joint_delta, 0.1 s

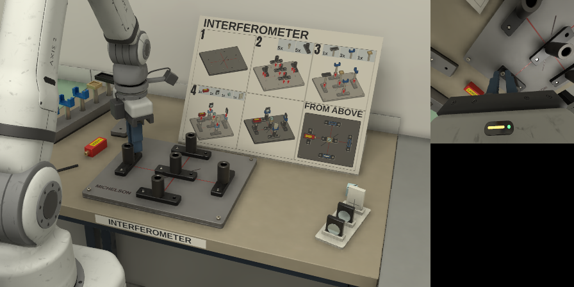R joints 0 26 120 0 34 -134, 507 4 46, 0 0 -100, -72 -70 0, 13. Torso joints 491. Base. Camera -489 -426 670, 84 21 -50, 25 -97 1

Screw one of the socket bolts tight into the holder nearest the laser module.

R499511504497483247500 B500500500
